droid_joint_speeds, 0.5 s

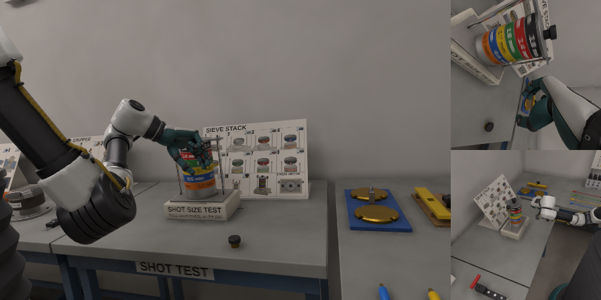R joints 4 23 111 -27 -97 20, 369 -475 195, -30 -50 -81, 80 -60 7, 43, tips 15 17 124, 23 76 125, 6 76 125, -10 41 66, -21 39 59. Torso joints 446. Base. Camera -421 -513 367, 98 -5 -17, -7 -99 -11

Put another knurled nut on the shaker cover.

[-0.80, 0.48, -0.01, 0.37, 0.64, 0.54, 0.55, 0.000, 0.000, 0.000, 0.000, 0.000, 0.000, 0.000, 0.000, 0.000, 0.000, 0.000, 0.000, 0.000, 0.000, 0.000, 0.000, 0.000, 0.000, 0.000]
